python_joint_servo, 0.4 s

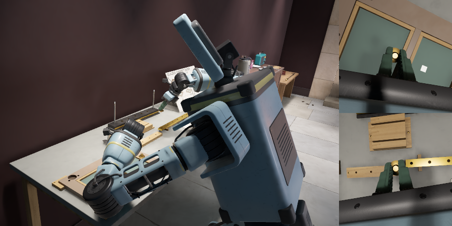R joints 122 65 -95 115 -113 67 51, 561 -312 167, 52 5 -85, 9 -100 0, 12. L joints 77 42 -60 127 -142 100 74, 488 193 76, 47 6 -88, 13 -99 0, 12. Torso joints 392. Base. Camera -181 935 707, 45 -81 -37, -86 -51 8
right.servo_j([2.128, 1.130, -1.651, 2.016, -1.968, 1.170, 0.889])
right.gripper.move(0.012)
left.servo_j([1.347, 0.737, -1.043, 2.211, -2.484, 1.753, 1.285])
left.gripper.move(0.012)
torso.move(0.392)
base.move(0.000, 0.000, 0.000)

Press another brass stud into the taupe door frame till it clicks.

right.gripper.move(0.000)
left.servo_j([1.238, 0.953, -0.930, 2.284, -2.452, 1.748, 1.430])
left.gripper.move(0.000)
